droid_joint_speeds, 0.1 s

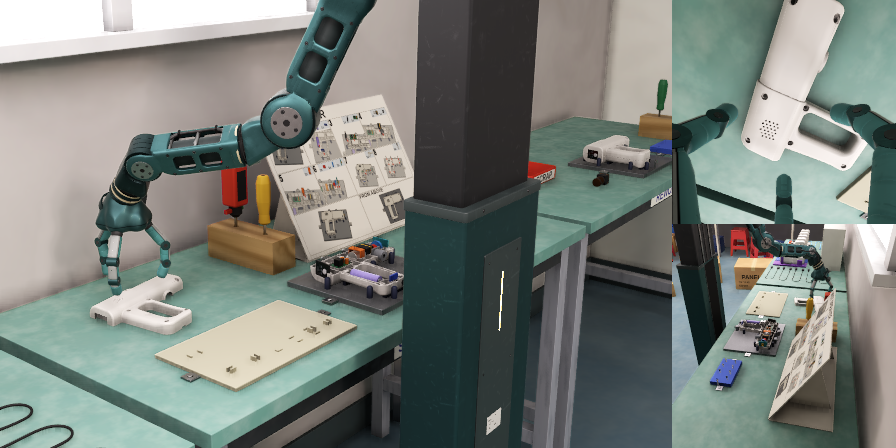R joints -32 17 64 -26 -49 -138, 479 204 72, -1 0 -100, -100 -1 1, 103, tips 0 -60 153, 52 30 152, -52 30 153. Torso joints 820. Base. Camera -803 1207 674, 59 -75 -30, -78 -62 0

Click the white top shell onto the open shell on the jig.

[0.02, -0.03, 0.04, 0.14, 0.07, -0.23, 0.30, 0.000, 0.000, 0.000, 0.000, 0.000, 0.000, 0.000, 0.000, 0.000, 0.000, 0.000, 0.000, 0.00]
